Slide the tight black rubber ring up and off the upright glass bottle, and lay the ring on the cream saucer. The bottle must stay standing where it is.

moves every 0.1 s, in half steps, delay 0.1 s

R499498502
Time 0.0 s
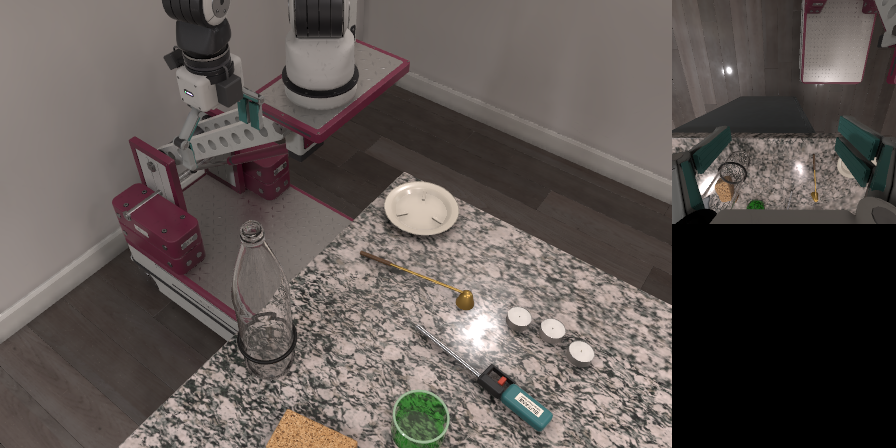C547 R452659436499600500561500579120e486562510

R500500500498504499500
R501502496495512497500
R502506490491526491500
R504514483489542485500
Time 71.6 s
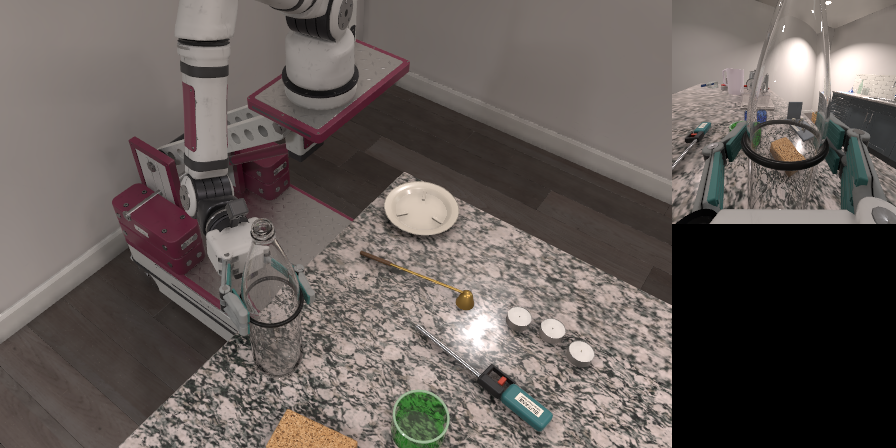C547 R477675371550501413414490450085e455598468

hold
hold
hold
hold
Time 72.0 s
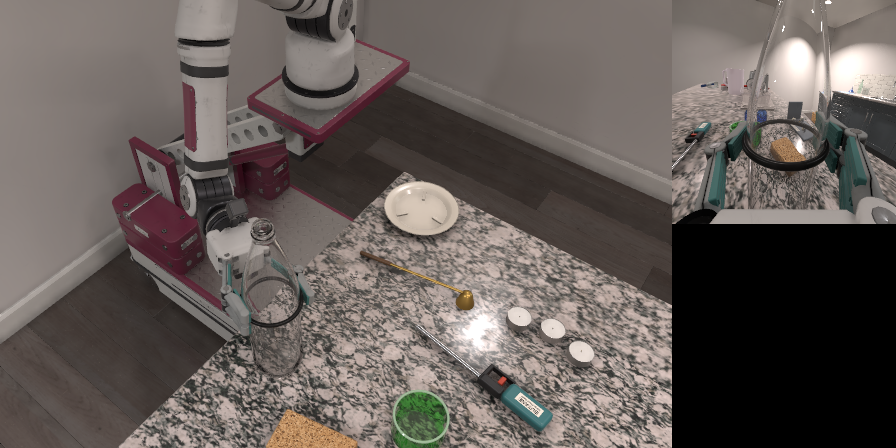C547 R477675371550501413414490450082e455598468

R500496503502500497500
R500494503505500493500
R502494504506500492500
R502494504504500491500
R500494503504500491500
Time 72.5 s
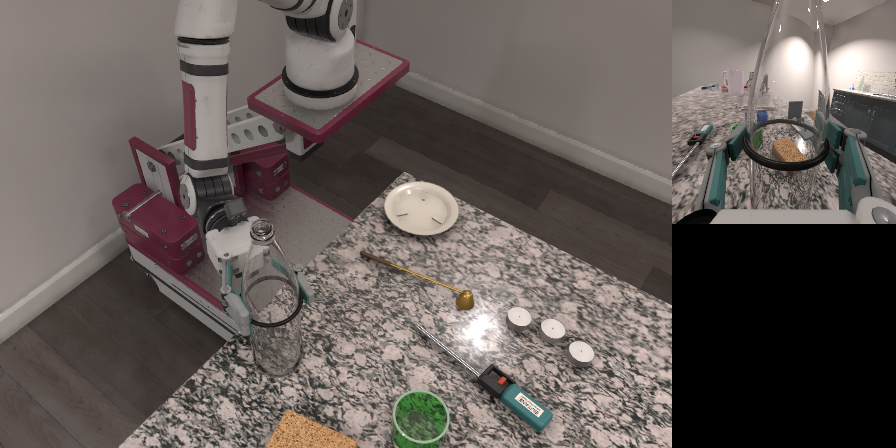C547 R477674371550501413414494450081e455597468

R500494503505500493500
R500496503503500495500
hold
hold
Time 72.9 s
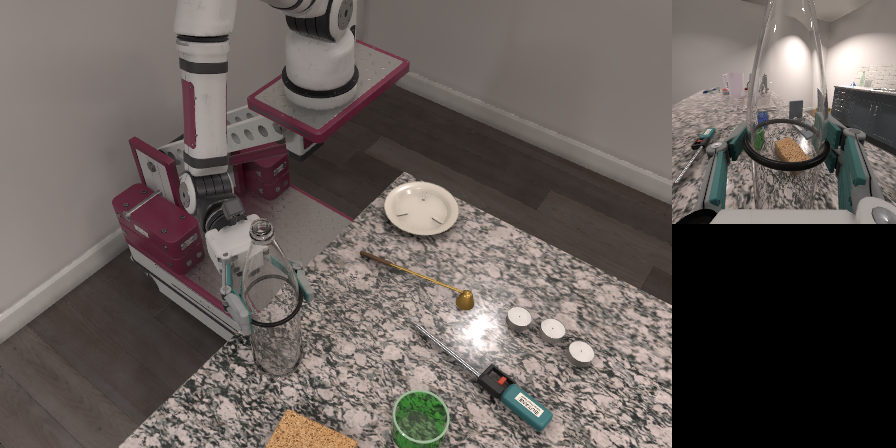C547 R477674372550501413413499450080e455597469

R502496504499500502500
R502496504498500503500
R499498502498500503500
R499498502499500502510
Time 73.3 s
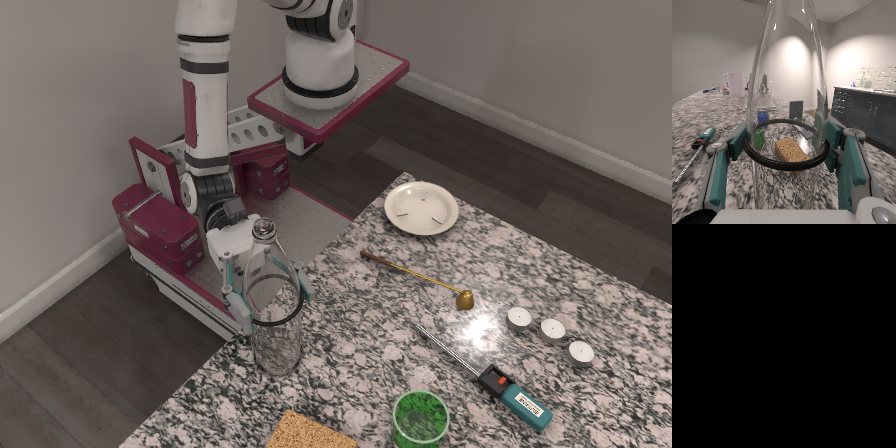C547 R477674372550501413413497450080e455597469

R499498502499500502505
hold
hold
hold
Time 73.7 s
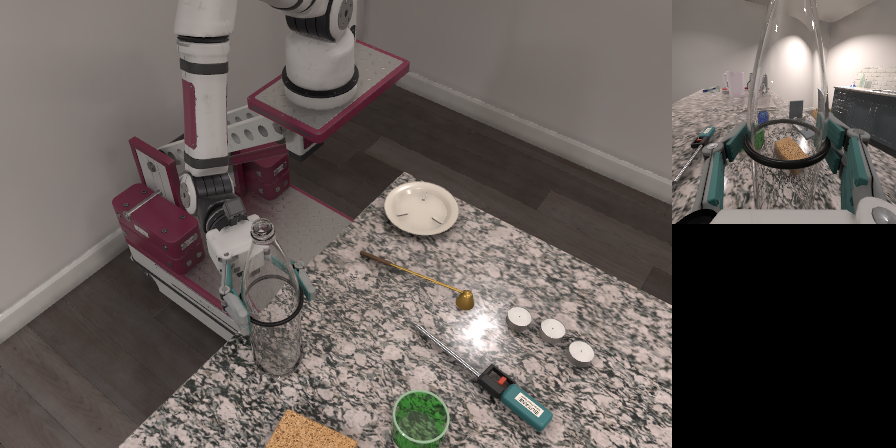C547 R477674372550501413413497450085e455597469

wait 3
R500496500495500507500
R500496500491500513500
R499496502493500510500
R499496502497500505500
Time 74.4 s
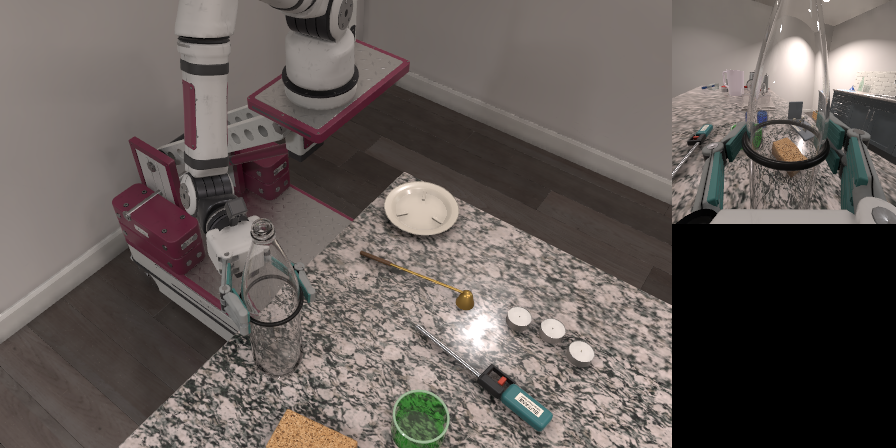C547 R477674371550501413414491450085e456597468

hold
hold
R500496503500500500485
hold
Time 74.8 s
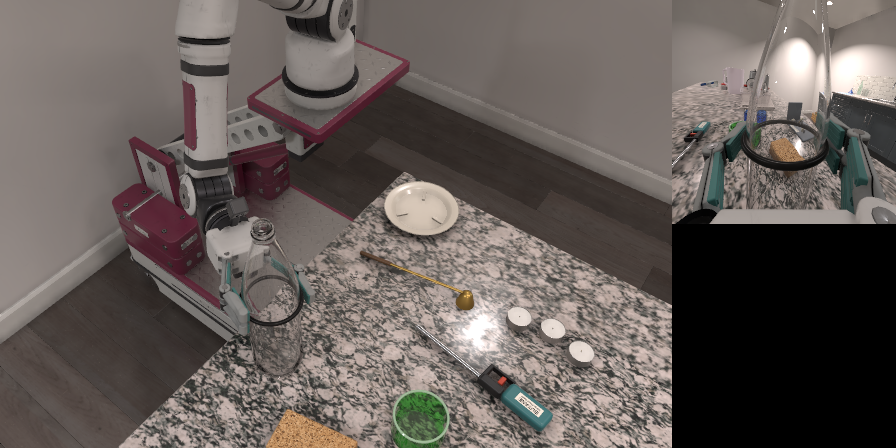C547 R477674371550501413414488450085e456597468

hold
hold
hold
R500496503502500497500
R500494503505500493500
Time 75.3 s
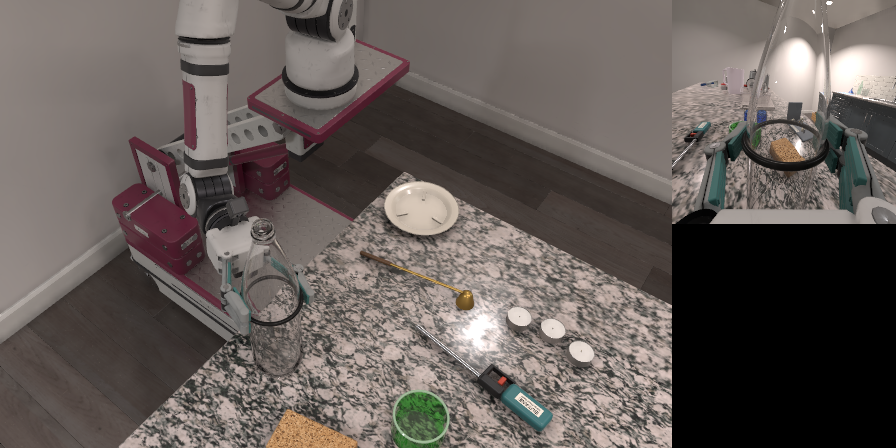C547 R477674371550501413414489450082e456597468

R503494502504500491500
R503494502504500491500
R502494504505500493500
R500494503505500493500
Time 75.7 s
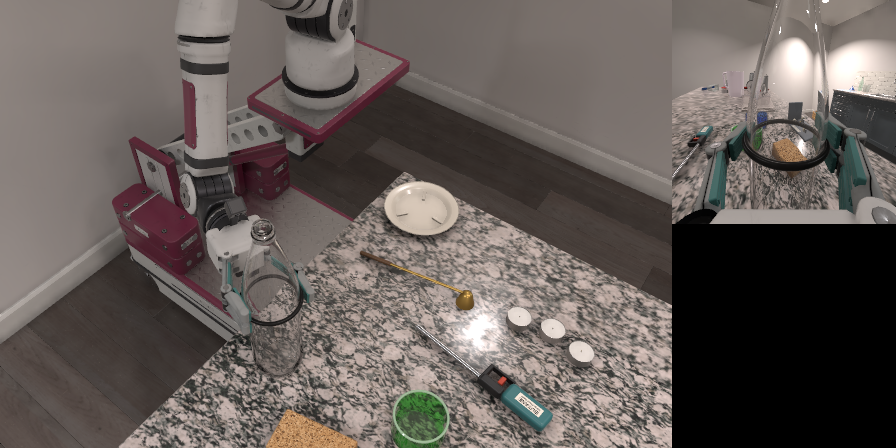C547 R477674371550501413413494450081e455597468

hold
hold
hold
R500496503500498497510
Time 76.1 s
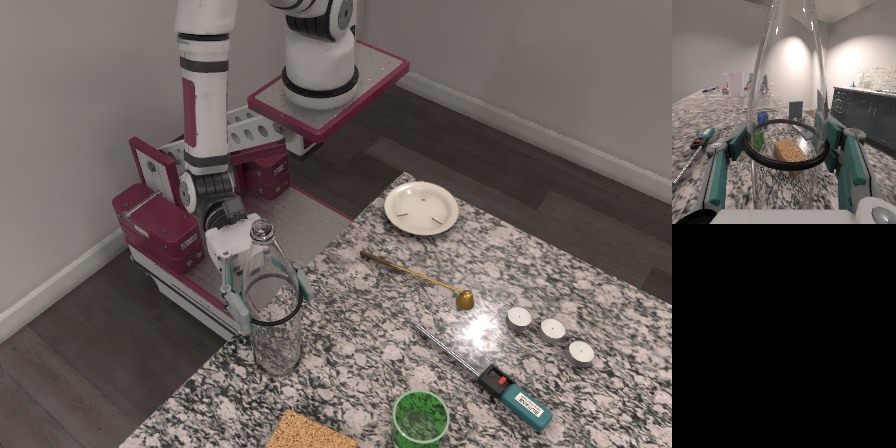C547 R477673371550501413413497450080e455597469

R500496503500498497505
R502496501501500498500
hold
hold
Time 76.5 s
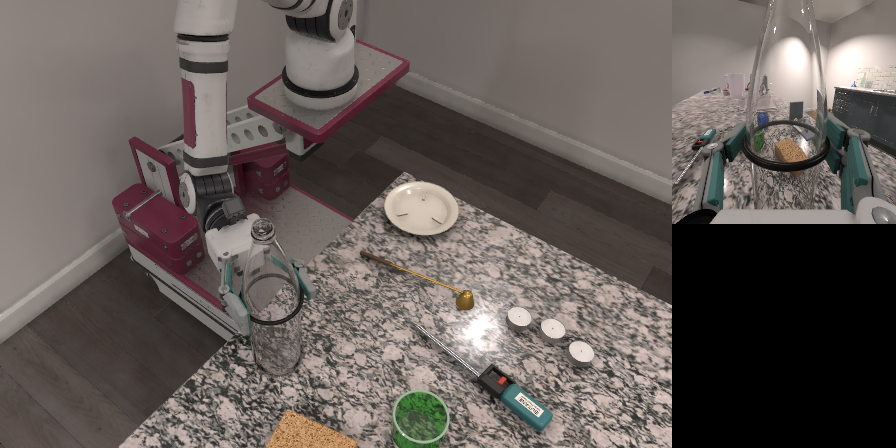C547 R477673371550501414414498450086e455597469

hold
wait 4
R499496504494500508500
R499496504490500515500
R500496503492500511500
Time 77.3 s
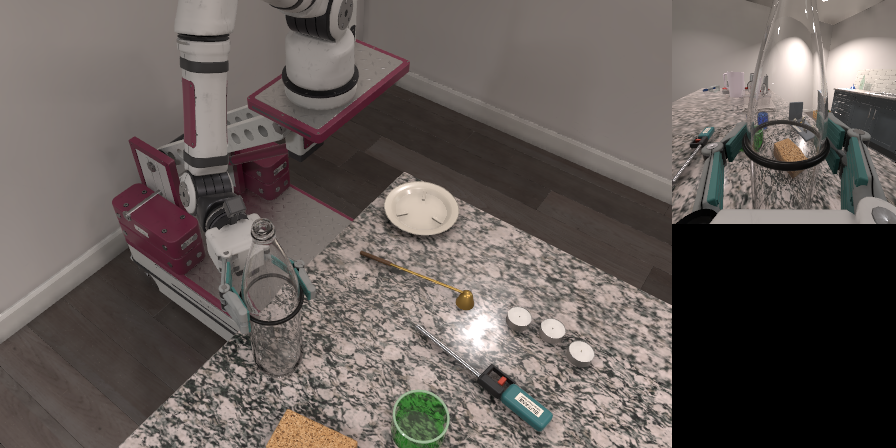C547 R477673372550501414414493450086e455597469

R499498502
R499498502499500502500
R500496503
hold
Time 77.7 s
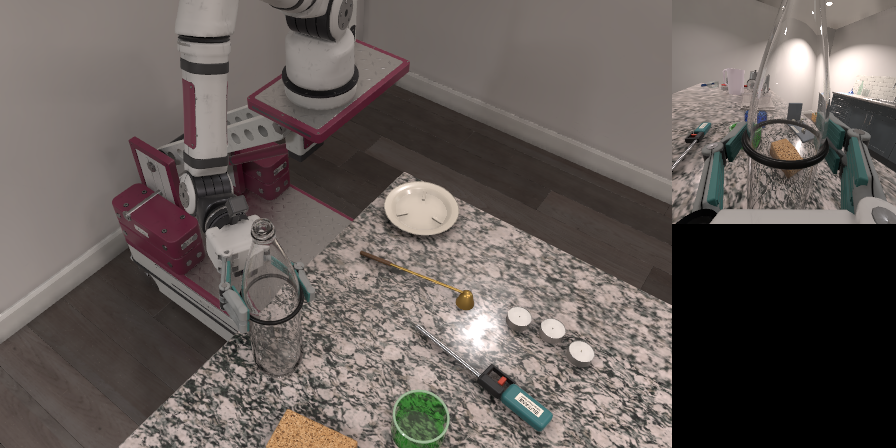C547 R477674372550501414414489450086e456597468

R500496503500500500484
hold
hold
hold
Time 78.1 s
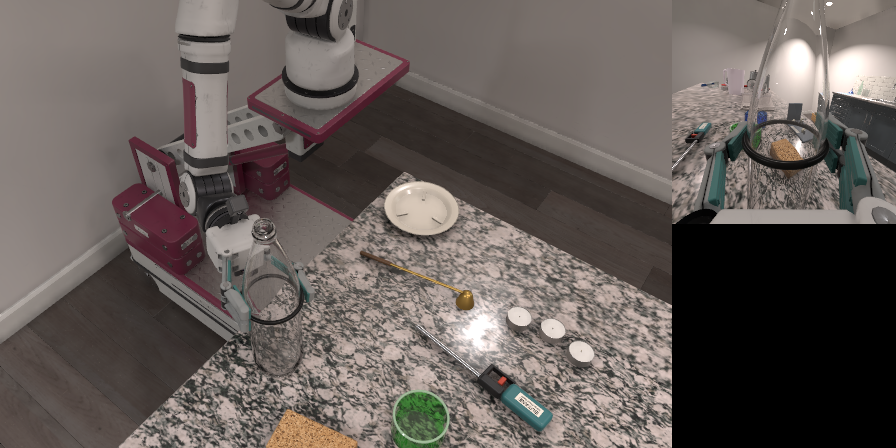C547 R477673372550501414414489450082e456597468

hold
R500496503502500497500
R500494503505500493500
R503494502506500492500
R503494502506500492500
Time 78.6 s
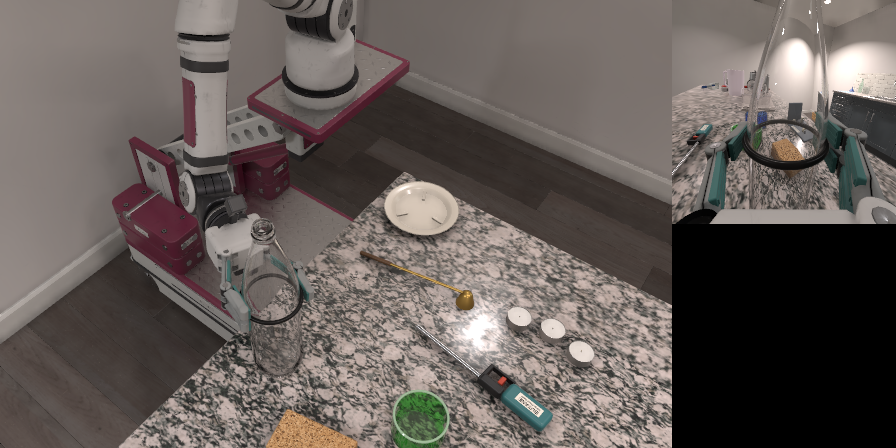C547 R477673372550501413414492450082e456597469

R502494504503500492500
R502496504503500492500
R502496501
hold
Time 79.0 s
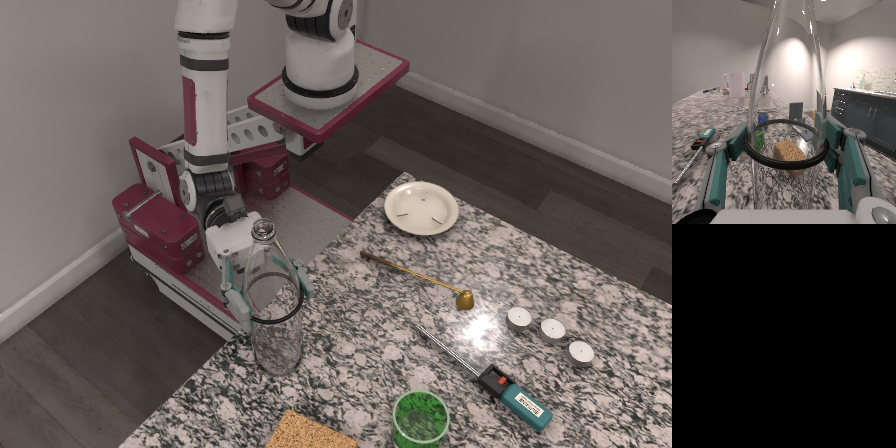C547 R477673372550501413413497450081e455596469

hold
R500496503501500498510
R500496503501500498505
hold
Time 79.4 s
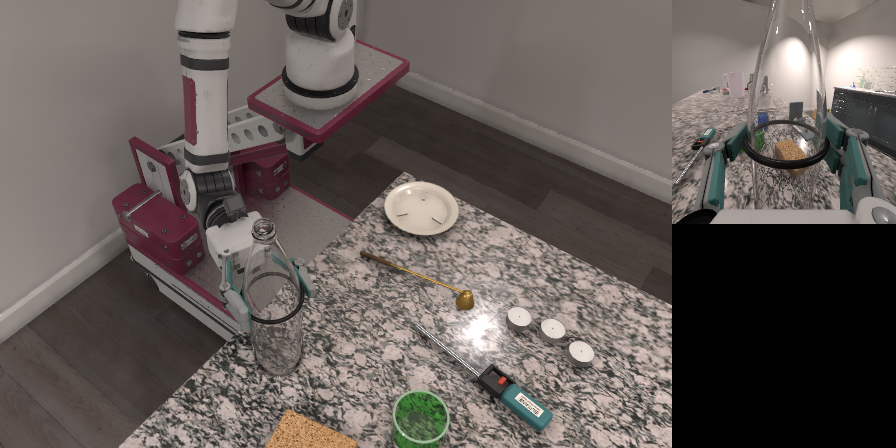C547 R477673372550501413413497450090e456596469

hold
hold
hold
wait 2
R502498501495500507500
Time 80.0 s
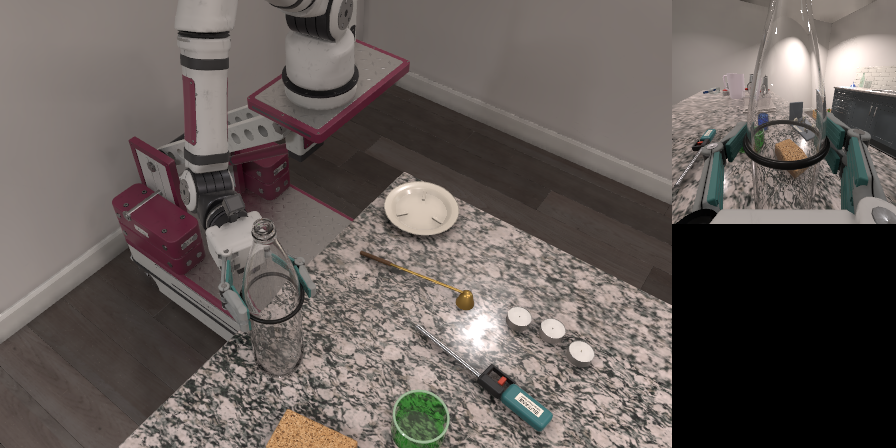C547 R477673372550501413413498450086e455596469

R500498500491500513500
R500496500492500511500
R500496500495500507500
hold
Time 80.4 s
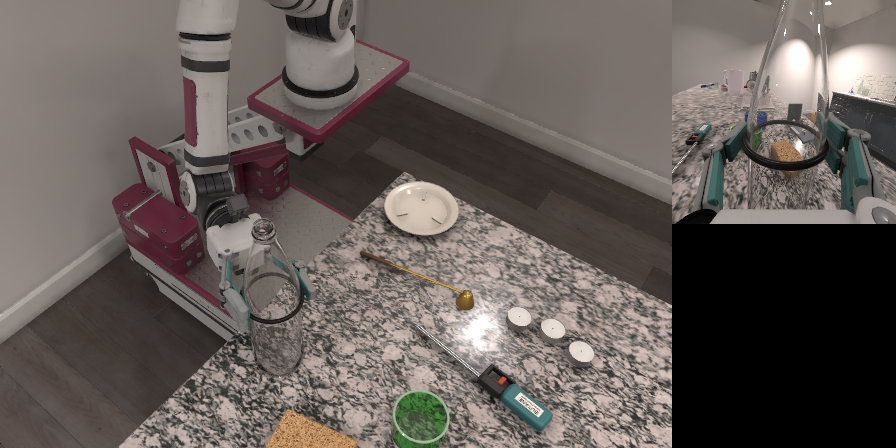C547 R477673371550501413414489450086e456596469

hold
R500496503500500500484
hold
hold
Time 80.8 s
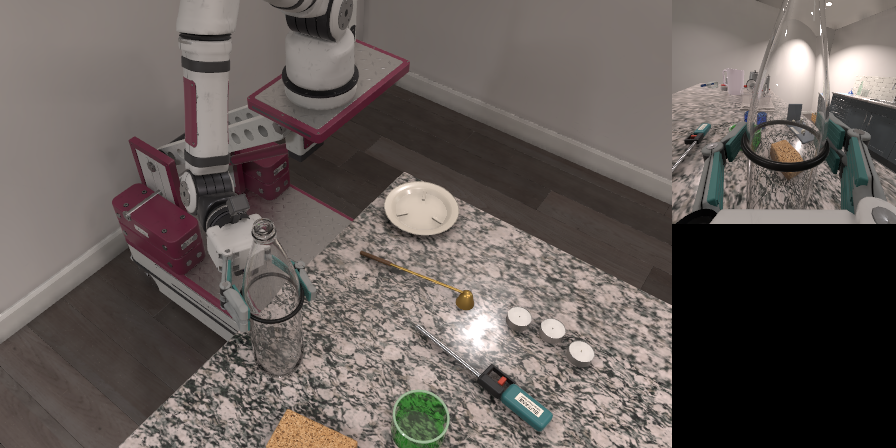C547 R477673371550501413414488450083e456596469

hold
hold
R500496503502500497500
R500494503505500493500
R502494504506500492500
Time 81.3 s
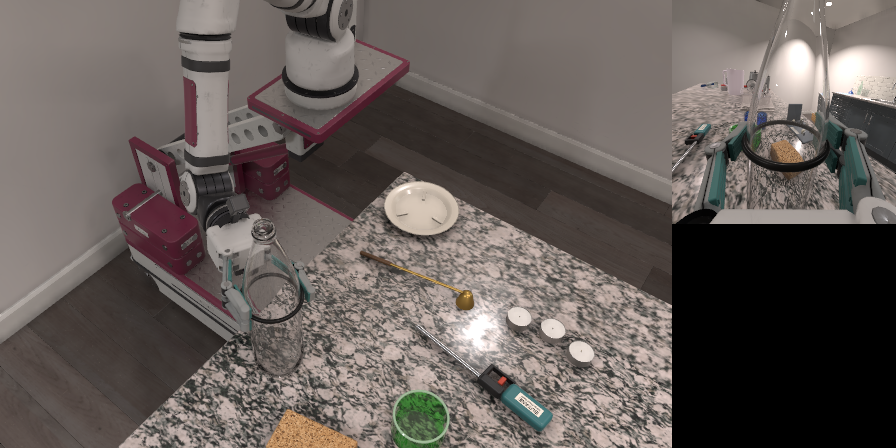C547 R477673371550501413414489450082e456596469

R502494504506500492500
R502494504504500491500
R502496504504500491500
hold
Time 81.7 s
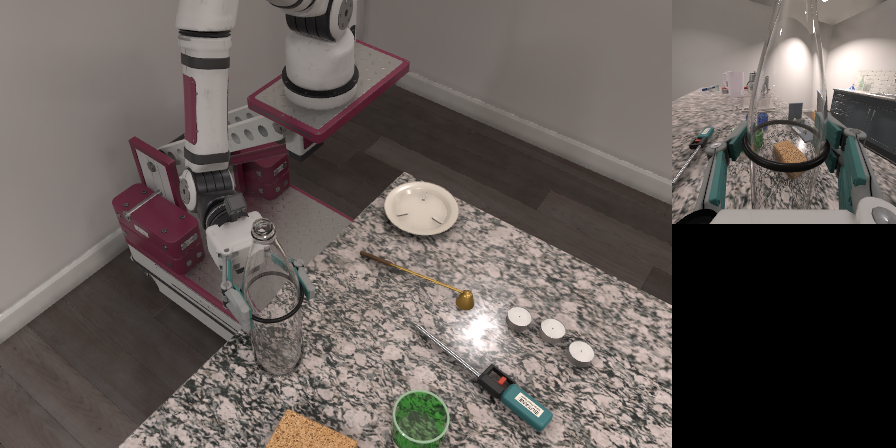C547 R477672372550501413413495450081e456596469

hold
hold
R500498503500500500500
R500498503498500503500
hold
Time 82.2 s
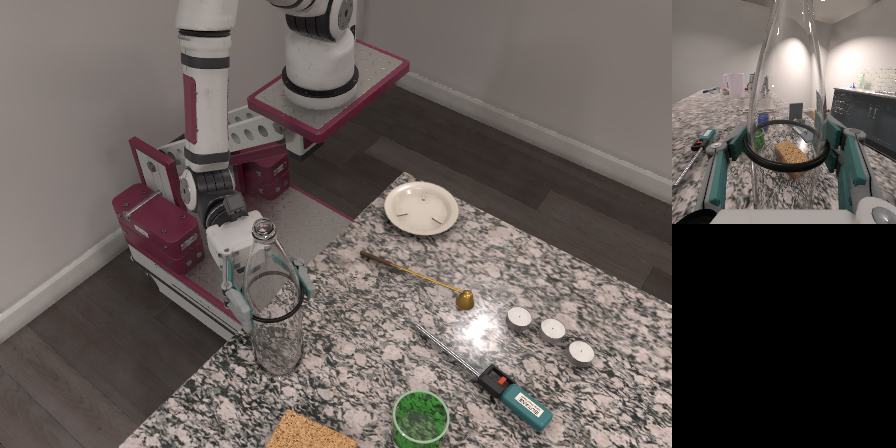C547 R478672372550501413413496450080e456596469

R499500502498500503510
R499500502498500503505
hold
hold
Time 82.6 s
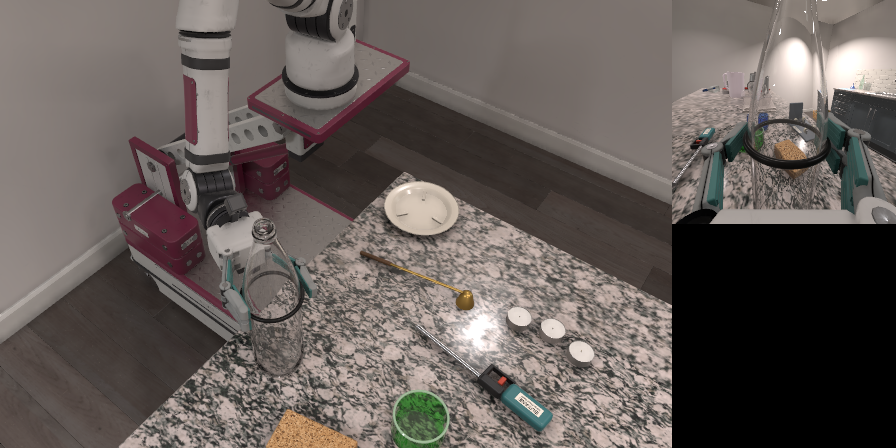C547 R478673372550501413414495450086e456596469

hold
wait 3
R500496503497500505500
R499494502493500510500
R499494502494500508500
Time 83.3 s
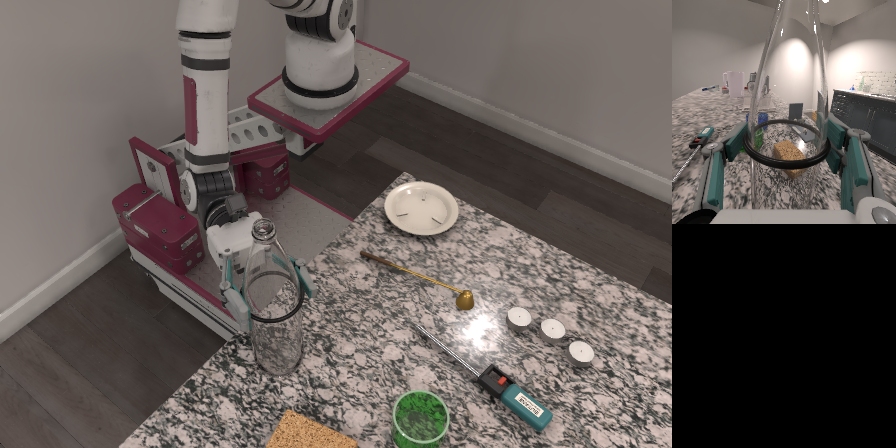C547 R478672372550501413414492450086e456596469

hold
R500496503499500502500
R500496503499500502484
hold
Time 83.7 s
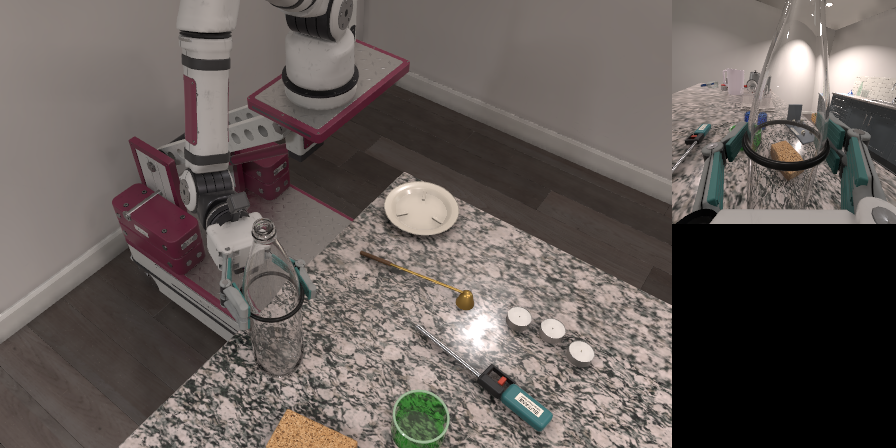C547 R477672372550501413414488450086e456596469

hold
hold
R502496501501500498500
R502496501503500495500
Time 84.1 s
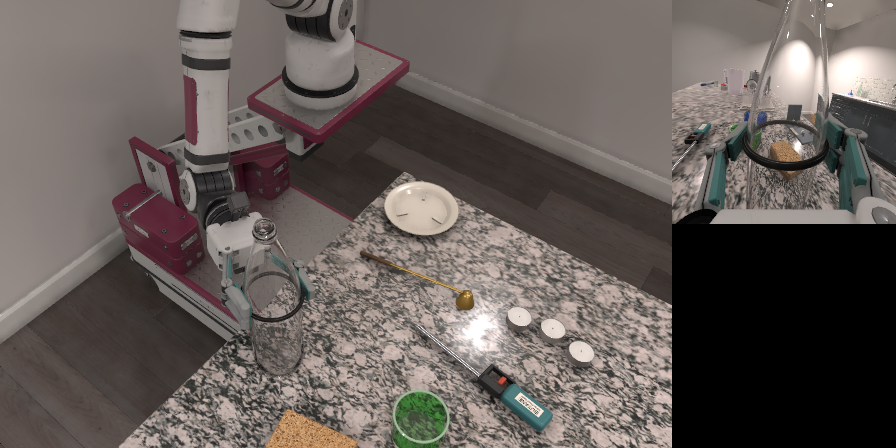C547 R477672372550501413414487450082e456596469

R503494502506500492500
R502494504507500490500
R500494503504500491500
R500494503504500491500
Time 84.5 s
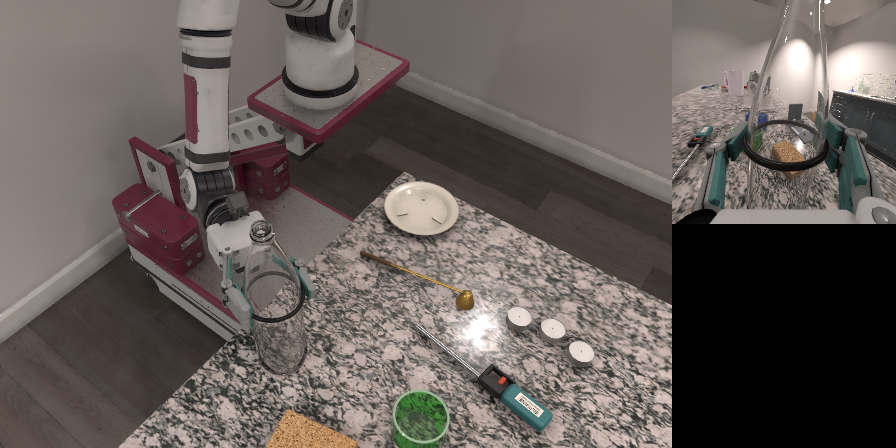C547 R478672372550501413414492450082e456595469

R500494503506500492500
hold
R502496504
hold
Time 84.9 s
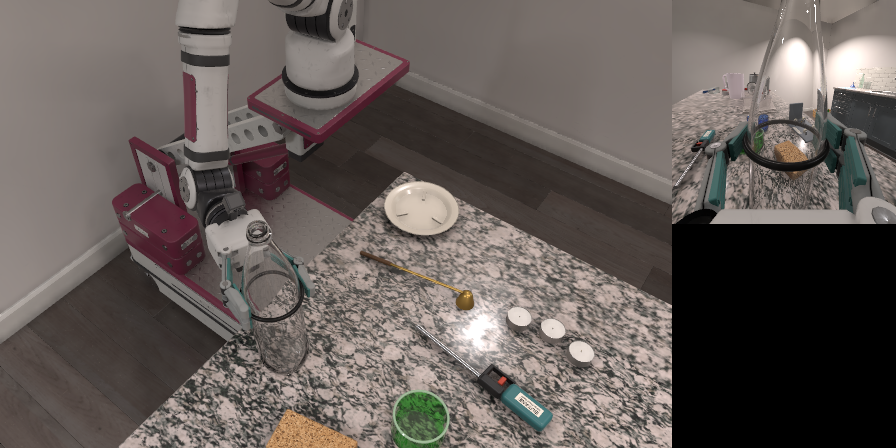C547 R477671372550501413413497450081e456595470

hold
hold
R502496501498498503500
R502498501495498507500
R499498502494500505500
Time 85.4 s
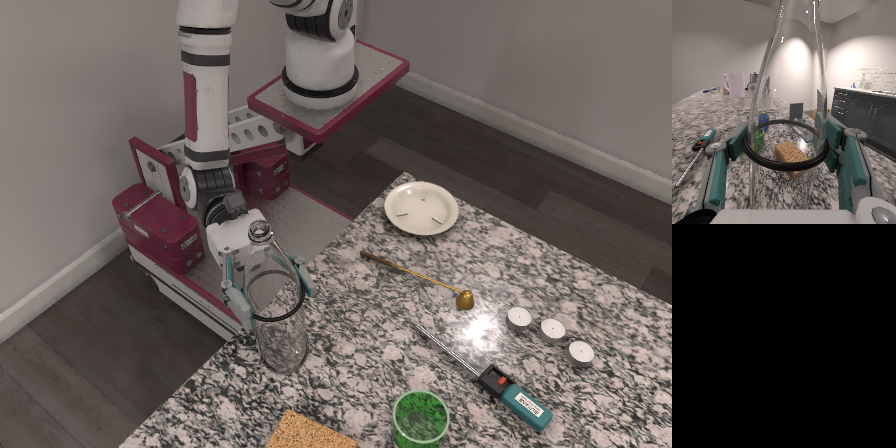C547 R478671372550502414414496450081e456595470

R499498502498502503510
R499498502499500502503
hold
R499496502500500500500
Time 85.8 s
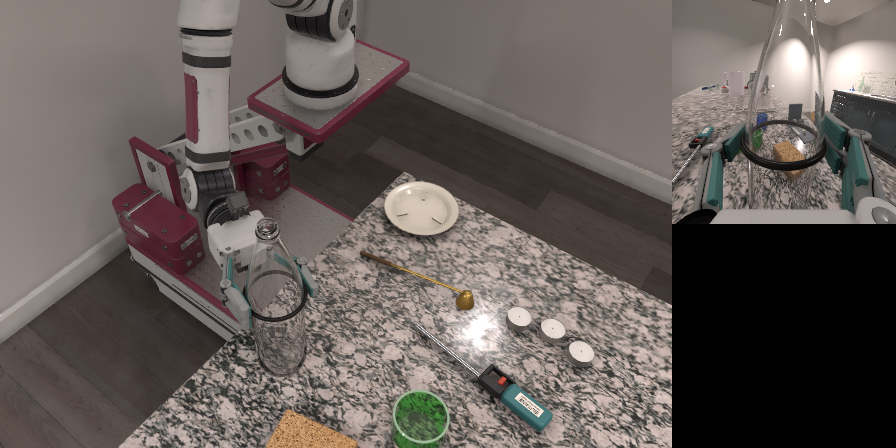C547 R478672372550501414414492450086e456595469

hold
hold
hold
R500496503497500505500
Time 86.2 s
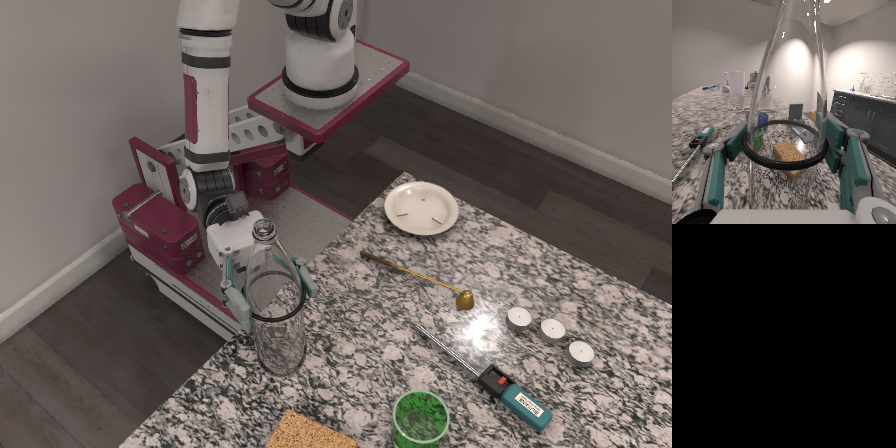C547 R478672372550501414414492450084e456595469

R503498502493500510500
R503498502494500508500
hold
R500496503499500502500
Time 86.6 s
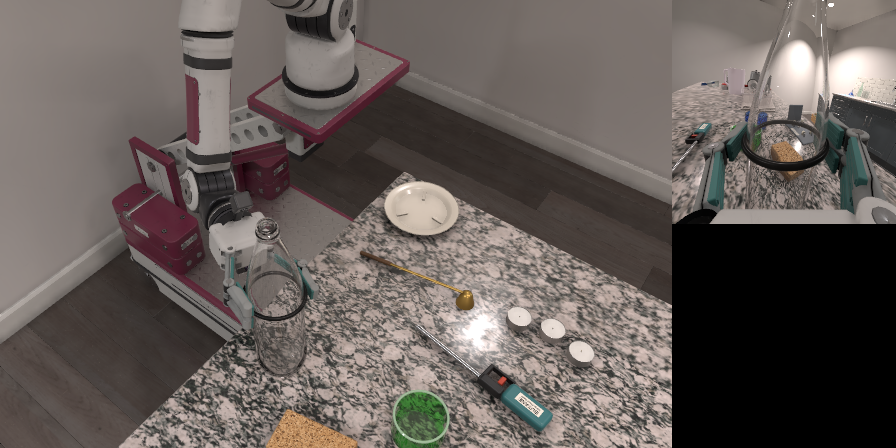C547 R478672372550501414414486450084e457596469

R500496503499500502486
hold
hold
hold
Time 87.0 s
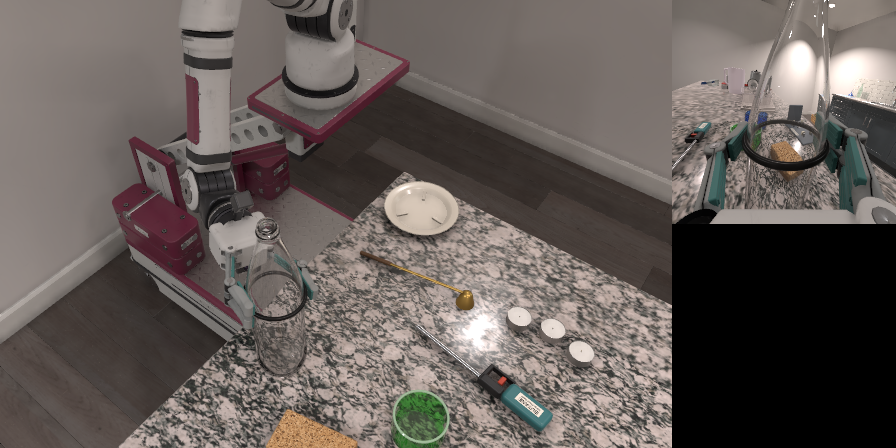C547 R478672372550501414415486450082e457595469

R499496502501500498500
R499496502503500495500
R500496503507500490500
R502496504506500487500
R504496505508500486500
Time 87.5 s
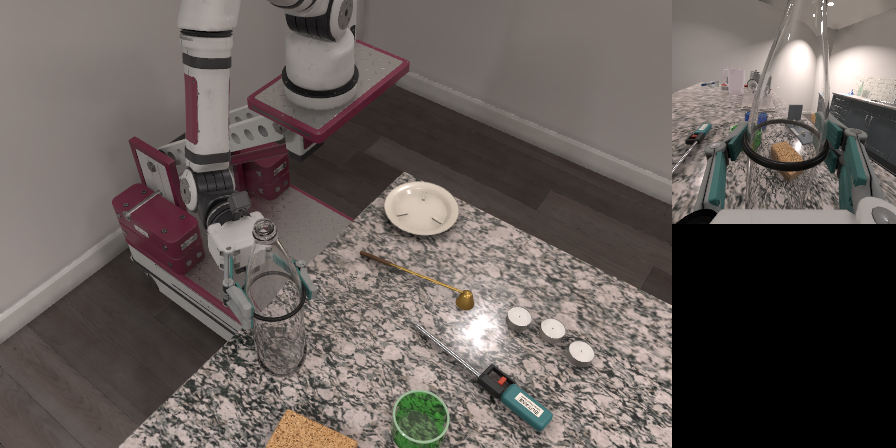C547 R478672371550501414414488450082e457595469

R505496503508500486500
R505498503509500487500
hold
hold
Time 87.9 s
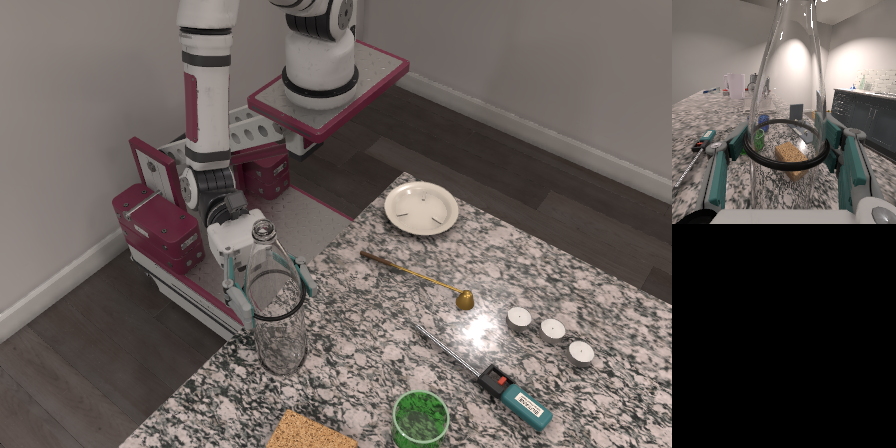C547 R478671372550501413414497450081e456595470

hold
R503500502502500494510
R503500502502500494504
R502498504
R499494504501500498500
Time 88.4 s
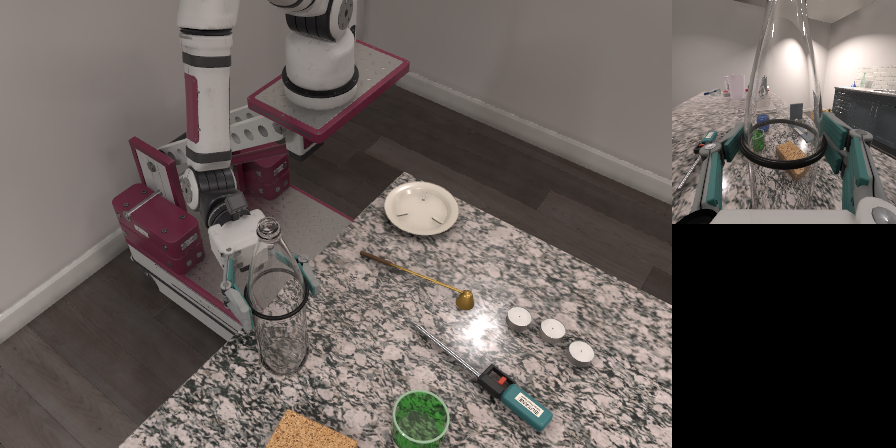C547 R479672372550501413413499450091e456595470

hold
hold
hold
hold
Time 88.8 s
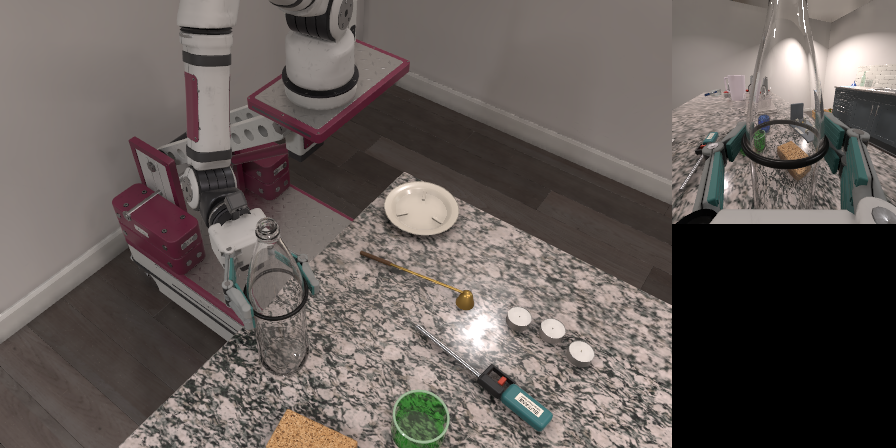C547 R479671372550501413413500450085e456595470

hold
hold
R500496500492500511500
R502496501487500522500
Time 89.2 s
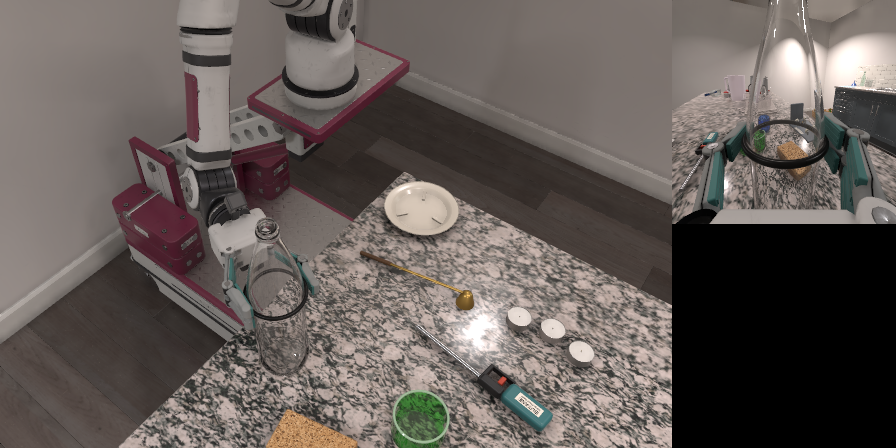C547 R478671372550501413413499450085e456595470

R502496501490500518500
R500496503494500508500
R499498502498500503500
hold
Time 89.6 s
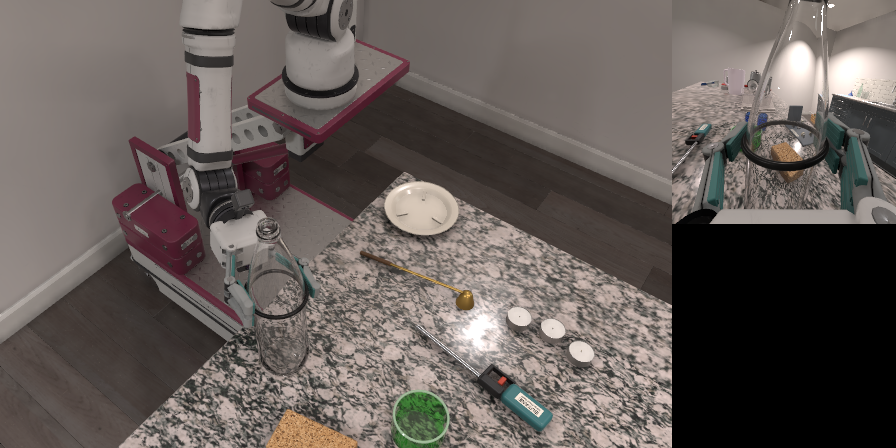C547 R479671372550501414414486450085e457595469

hold
R498496503500500500485
hold
hold
hold
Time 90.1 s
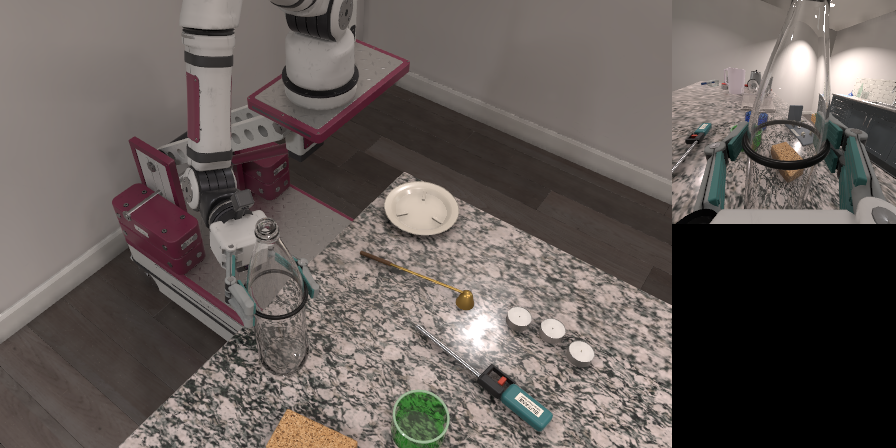C547 R479671372550501414414486450082e457595469

hold
hold
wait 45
R502496501503500495500
R500496500505500489500
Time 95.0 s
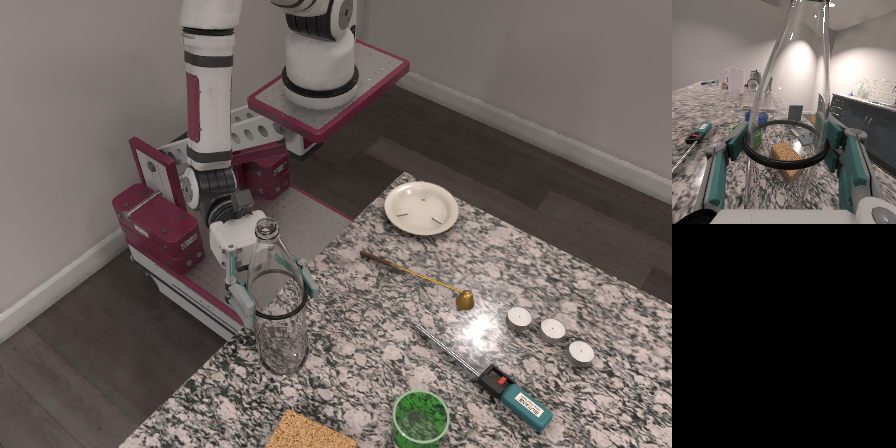C547 R478671372550501414414486450082e457595469

R502496504506500487500
R504496505508500486500
R505496503509500487500
R505498503509500487500
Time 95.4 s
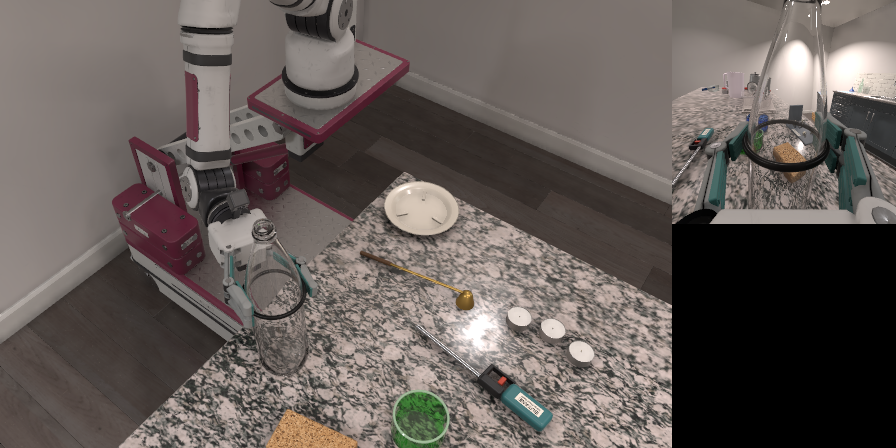C547 R478671372550501413414494450081e457595470

hold
hold
hold
R505500503503498495510
R505500503503498495504
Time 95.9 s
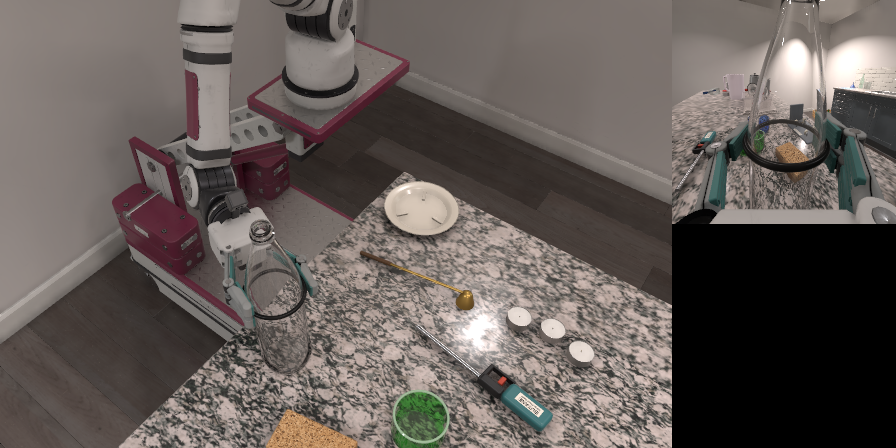C547 R478670372550501413413497450081e457594470

R502496504501500496500
hold
hold
hold
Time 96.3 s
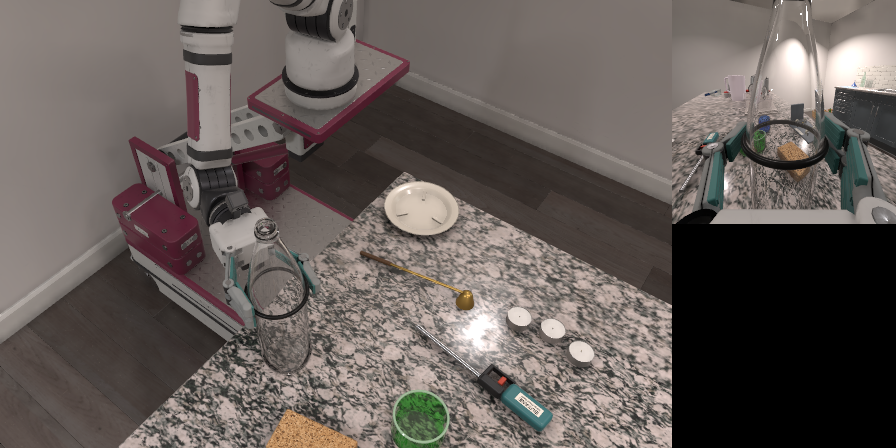C547 R479671372550501414414499450085e457595470

hold
hold
hold
hold
R499496502500500500486
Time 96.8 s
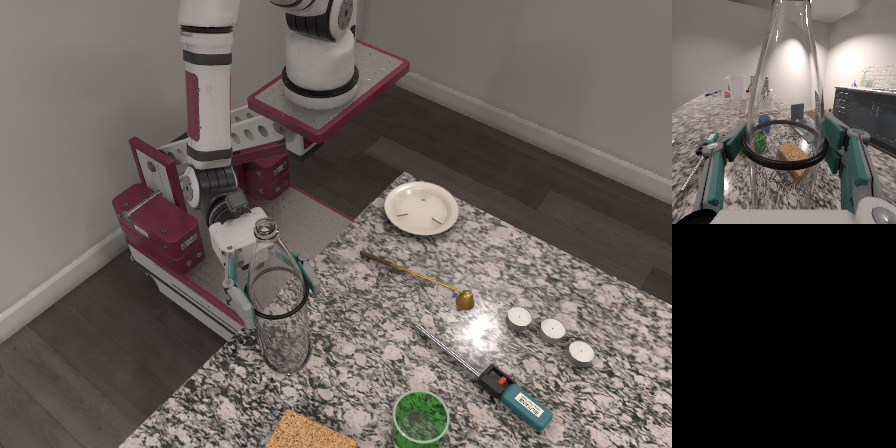C547 R479671372550501414414500450085e456595470

R500496503
hold
hold
hold
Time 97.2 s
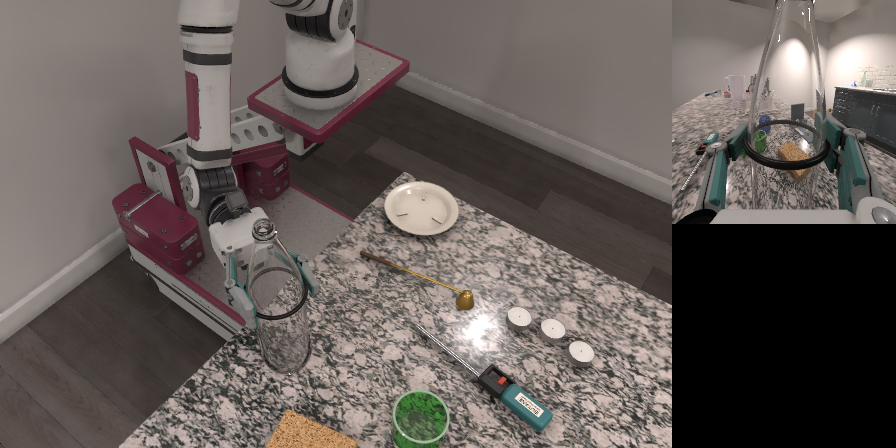C547 R479671372550501414414500450080e456595470

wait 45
R500498503499500502500
R500498503497500505500e494502501
R496498499495500507500
R489498495497500505500
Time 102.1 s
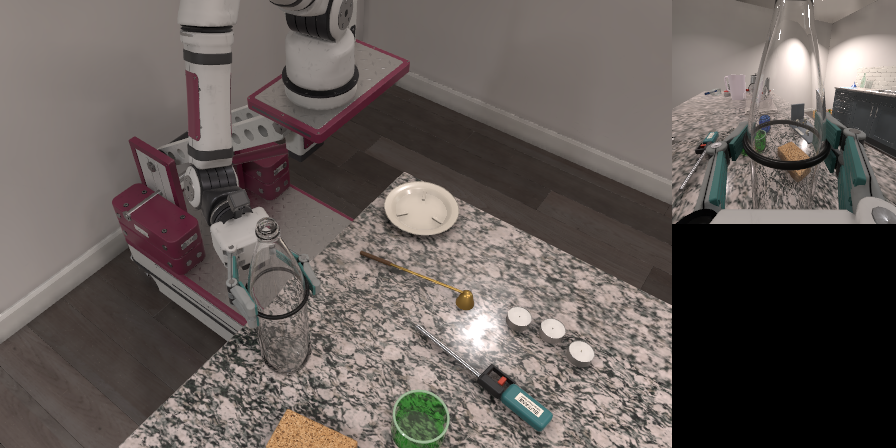C547 R479671372550501414414497450080e456595470

R485496494
R481496492499500502500
R481496492
R485496494
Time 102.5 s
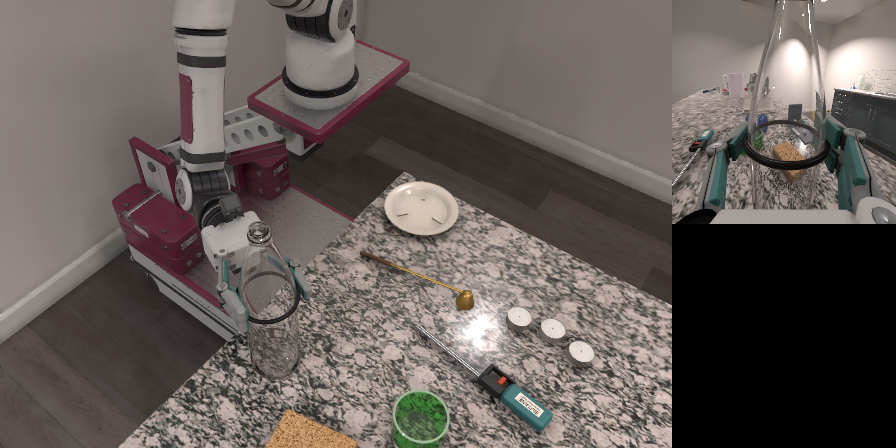C547 R476671370550501414414496450080e455596470

R491496496
R496496499
R499496502500500500510
R499498502500500500505
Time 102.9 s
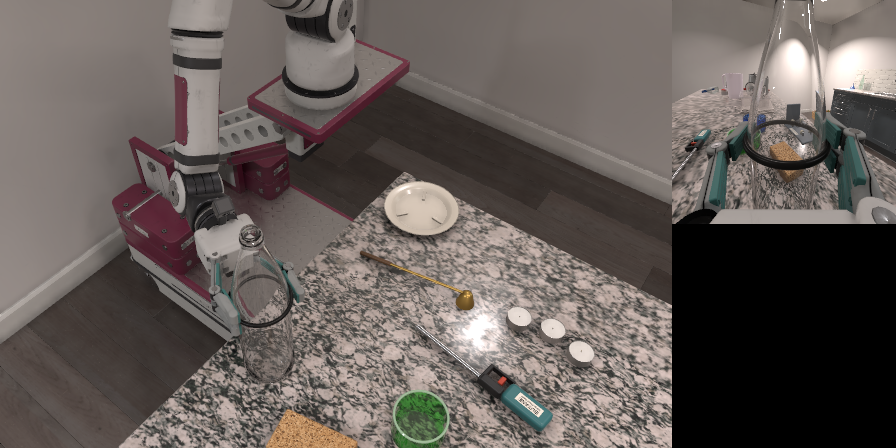C547 R474671369550501414414496450081e454597469

hold
hold
hold
hold
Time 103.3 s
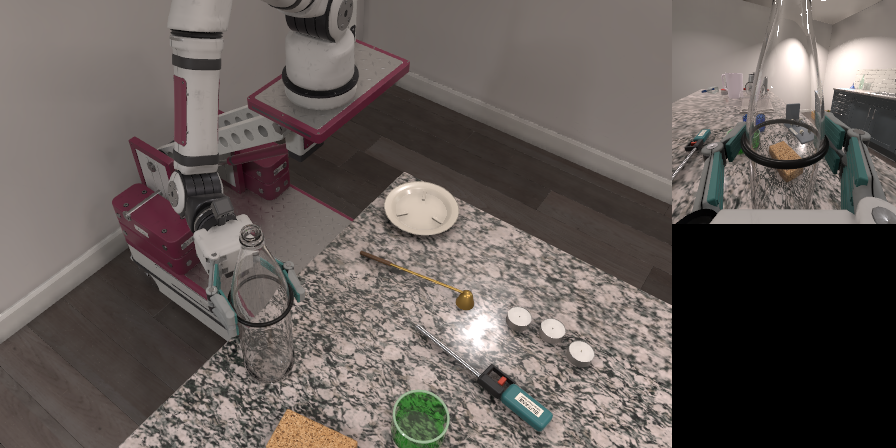C547 R474671369550501414414496450086e454597469

hold
hold
hold
hold
R500496503492500511500
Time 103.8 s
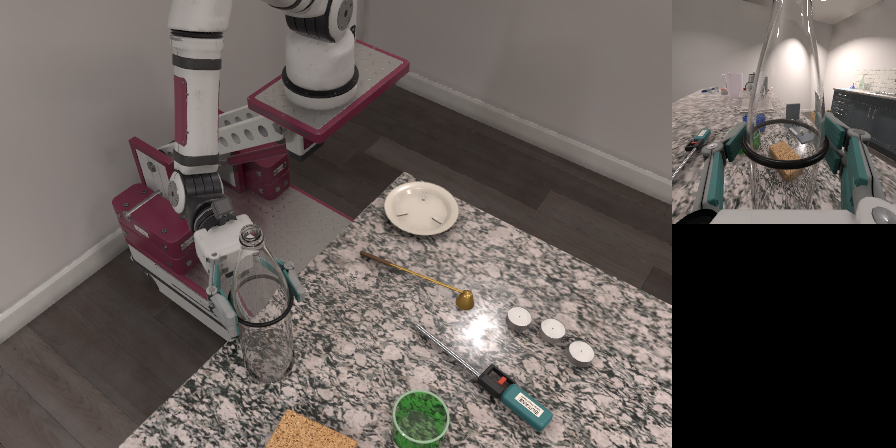C547 R474671369550501414414496450085e454597469

R500496503488500521500
R500496503490500518500
R500496503494500508500
hold
